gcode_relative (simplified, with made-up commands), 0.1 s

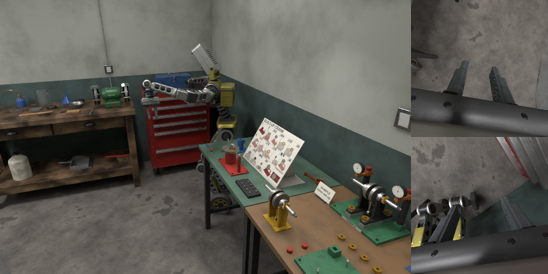R 329 -321 132, 0 0 -100, 0 -100 0, 70. L 365 635 300, -22 37 -90, 81 59 4, 36. Base. Camera -230 2235 850, 15 -91 -39, -99 -15 -2

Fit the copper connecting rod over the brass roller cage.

M100 (base) 2.2 0.0 0.2
